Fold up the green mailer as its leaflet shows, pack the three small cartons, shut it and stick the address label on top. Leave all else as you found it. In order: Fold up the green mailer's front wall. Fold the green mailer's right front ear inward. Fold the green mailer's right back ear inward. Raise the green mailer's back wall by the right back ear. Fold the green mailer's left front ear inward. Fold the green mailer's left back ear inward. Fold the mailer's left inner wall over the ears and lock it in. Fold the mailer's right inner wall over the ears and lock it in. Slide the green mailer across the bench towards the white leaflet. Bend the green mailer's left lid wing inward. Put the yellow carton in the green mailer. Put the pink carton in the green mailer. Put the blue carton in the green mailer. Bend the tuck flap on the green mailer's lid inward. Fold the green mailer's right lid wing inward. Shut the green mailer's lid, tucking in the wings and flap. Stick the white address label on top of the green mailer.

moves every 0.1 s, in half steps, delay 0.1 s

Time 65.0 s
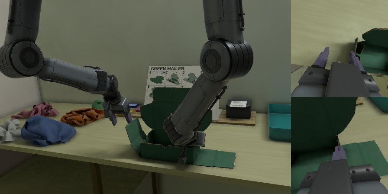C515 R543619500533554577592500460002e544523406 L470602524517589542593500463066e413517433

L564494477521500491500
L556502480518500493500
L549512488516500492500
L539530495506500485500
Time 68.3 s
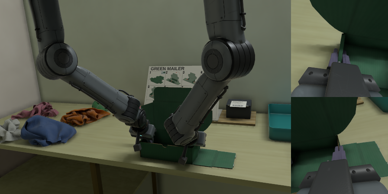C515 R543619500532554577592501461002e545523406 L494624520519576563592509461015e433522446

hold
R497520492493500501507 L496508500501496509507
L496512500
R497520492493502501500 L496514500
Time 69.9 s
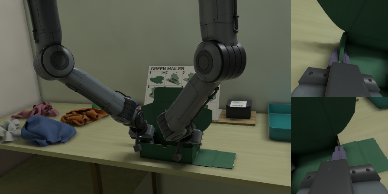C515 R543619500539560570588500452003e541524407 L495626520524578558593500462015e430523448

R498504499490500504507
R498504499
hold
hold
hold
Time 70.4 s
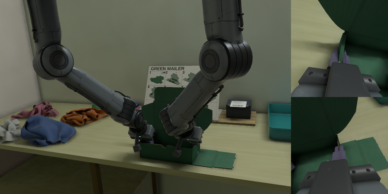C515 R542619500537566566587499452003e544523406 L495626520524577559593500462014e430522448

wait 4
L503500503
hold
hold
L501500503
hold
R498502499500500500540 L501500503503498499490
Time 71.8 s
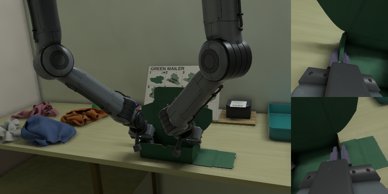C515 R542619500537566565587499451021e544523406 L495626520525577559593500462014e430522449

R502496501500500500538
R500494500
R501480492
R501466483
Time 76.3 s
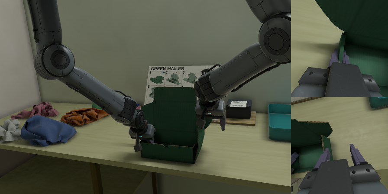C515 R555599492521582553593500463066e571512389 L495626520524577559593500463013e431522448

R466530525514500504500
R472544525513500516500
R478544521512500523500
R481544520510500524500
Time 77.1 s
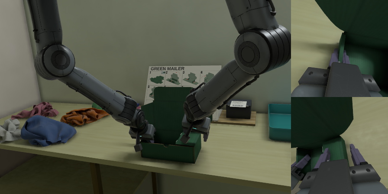C515 R541613501510575565591519463066e561519398 L495626520523577559593500463013e431522448

R514532497489500474500
R517532496489500474500
R519534495489500474500
R518532494489500476500
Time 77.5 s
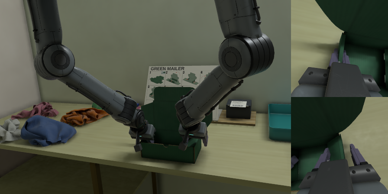C515 R542619502521576561593504463067e554522405 L495626520524577559593500463013e431522448

R510520498492500484500
hold
hold
R500500500500502500460
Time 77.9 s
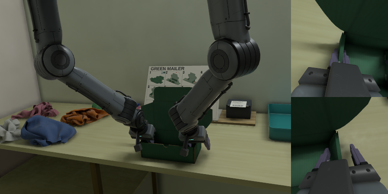C515 R545625501532576557592488464067e550523410 L495626520524577559593500463013e431522448

R500500500500502500460
R500500500500500500460
R502500501500500500460
R505500498499500497460
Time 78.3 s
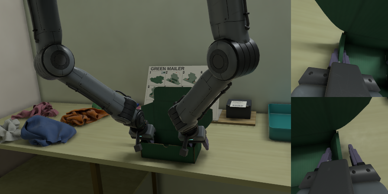C515 R545625501532576556592489463050e550523410 L496626520524577559593499463013e431522448

R512500497499502497464
hold
hold
hold
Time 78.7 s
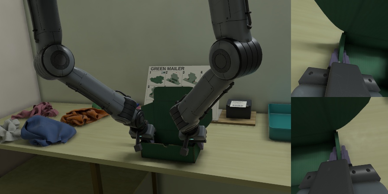C515 R545624501530576557593491463015e551523409 L495626520524577559593499463013e431522448

hold
R503508499497502492507
R503512499
R503514497
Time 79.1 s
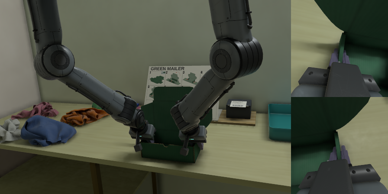C515 R545624501529577557593492463015e551523409 L495626520524577559593499463013e431522448

R503514499497502492507
R503518499500500496507
R501520498
R501522498500502496507
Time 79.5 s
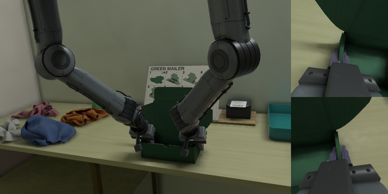C515 R545625501530576557593490464017e550523410 L495626520524577559593500463013e431522448

R501524498501502498500
R498522499502500505500
R496520500506500511500
R496514500509498510500
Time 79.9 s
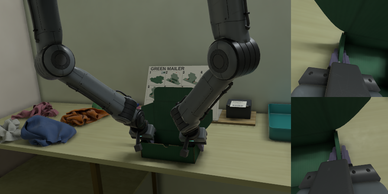C515 R545626501529577556592493463016e550523410 L495626520524577559593500463013e431522448

R497508501508498506507
R499502502
R499498502504498500500
R499498502
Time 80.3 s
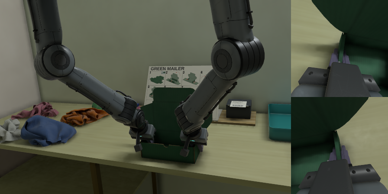C515 R544626501524578558592500462015e552523408 L495626520524577559593500463013e431522448

hold
hold
R500500500503500499507
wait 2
R497492497503500499506 L498494499500502500506
R495484491 L495488491
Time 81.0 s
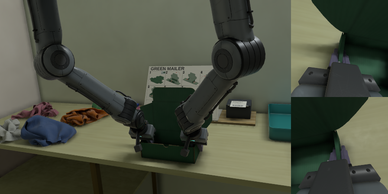C515 R544626501524577559593500462014e552523408 L495626520524576560593500463013e431522448

R486488470 L485490470
R479496452e504492469 L477496451
R475500442 L475500442
R476498444 L474500443
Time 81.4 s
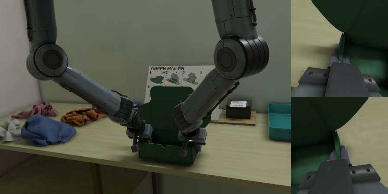C515 R541624495524577559593500462014e553522403 L492623514524576560593500463014e426521443

R475498446 L473500445
R473500445 L471500445
R474500443 L474500443
R477498447 L477500447
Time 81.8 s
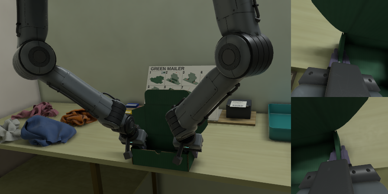C515 R535624483524577559593500462014e551520395 L486623502524576560593500463014e421518435

R487500469 L485500468
R495500491
L501500503
hold
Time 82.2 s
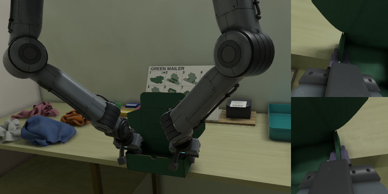C515 R532623475524577559593500462014e549519391 L483623494524576560593500463014e418516430

hold
hold
R501500503503498499500
hold
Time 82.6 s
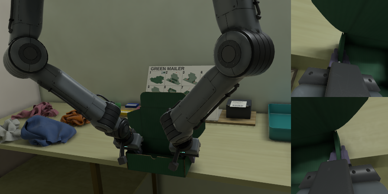C515 R532623475524577559593500462014e549519391 L483623494524576560593500463014e418516430

R502500501 L500502500497502501500
hold
hold
hold
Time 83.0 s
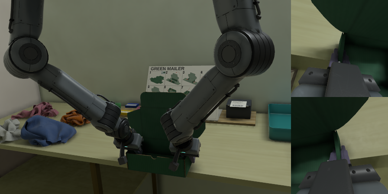C515 R532623476524577559593500463014e549519391 L483623494524576560593500463014e418516430

B502501500
B509503500
L499500502 B519506499
B529510498
B537513498
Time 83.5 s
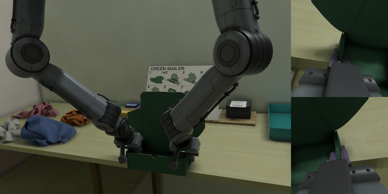C515 R532624479524577559593500463014e550519395 L483623498524576560593500463014e419516435

B545515498
B552517498
B557518498
B560519498
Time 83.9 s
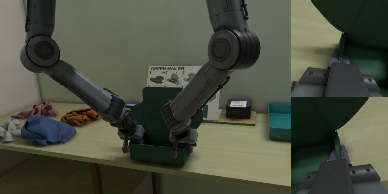C515 R534623499524577559592500462014e551519415 L485623518525576560593500462014e420516455

B562520497
B563521497
B562521497
B559519498
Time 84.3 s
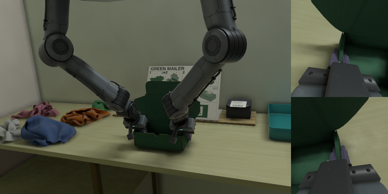C515 R537623528525577559592500461014e553519443 L488623547525576560592500461014e423516485

B555518498
B550516498
B543514498
B534511498
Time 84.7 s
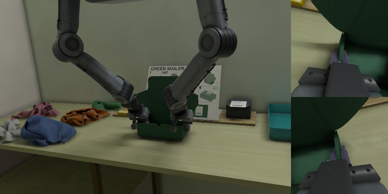C515 R540623554525577559592500461014e555519469 L491623574526576560592500461014e425516511

B526508499
B516505499
B507503500
hold
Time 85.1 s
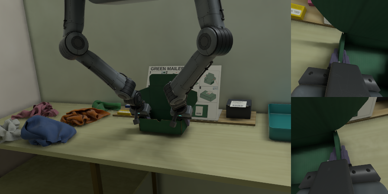C515 R541623566525577559592500460014e556519481 L493623586526576559592500460014e427516524

hold
hold
hold
hold
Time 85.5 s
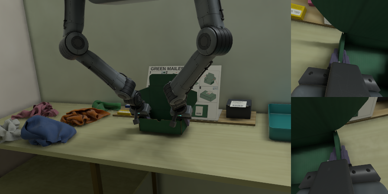C515 R541623566525577559592500460014e556519481 L493623586526576559592500460014e426516524

R500504500 L500504500
R500510500 L500510500
R500512500 L500512500
R500510500 L500510500
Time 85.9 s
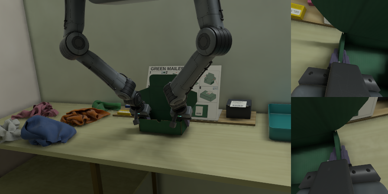C515 R541625566525577559592500460014e556519482 L493624586526576559592500460014e427516525

R500506500 L500506500
hold
L500502500
hold
R500502500503500499490 L500502500503500499540
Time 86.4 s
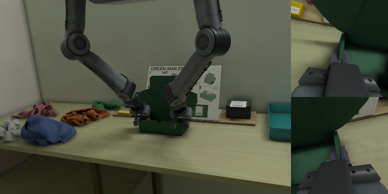C515 R541626567525577558592500460014e555519483 L493626587526577559592500460014e428517526

L499502497503500499540
L500502496501500498540
L498500495501500498540
L497500492502500501540
L497500492502500501540
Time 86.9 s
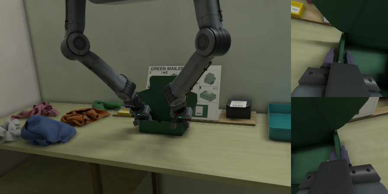C515 R541626567525577558592500460014e555519483 L492625586526577559592499460044e427517525

L499494491501500498536
L493460486
L484426480500500500500
R500504500 L467420486494500504500
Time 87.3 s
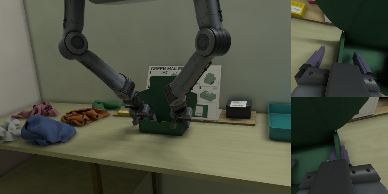C515 R541626567525577558592500460014e555519483 L492622584526576559592499460094e425515522

R500506500 L454430502484500506500
R500510500 L428454526470500514500
R500510500 L412478545460500518500
R500510500 L412490560453500519500
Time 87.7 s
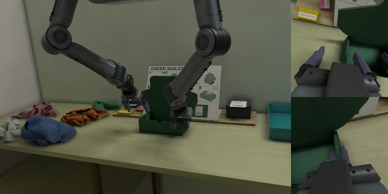C515 R541626567525578557592500460014e555519483 L481607584521585548592500460094e411508516

L424492568452500521500
L463494578455500520500
L504500584457498519500
L528502588460498518500
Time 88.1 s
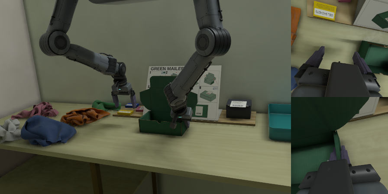C515 R541626567525578557592500460014e556519483 L466606597508598520592500460094e410514527

L535500578463500515500
L539496532476500510500
L541498485
L523502462
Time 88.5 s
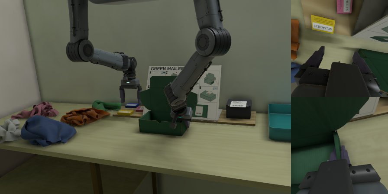C515 R541626567525578557592500460014e555519483 L472606614497600492592500461094e427523546

L506500466
L497500466
L497500462
L501500461
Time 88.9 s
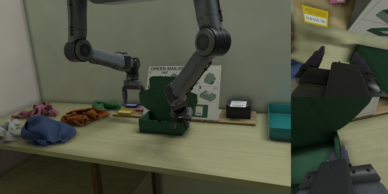C515 R541626567525578557592500460014e556519483 L476606607496599491592501461094e425522544

L506500461
L514500462
L519498465
L523498471
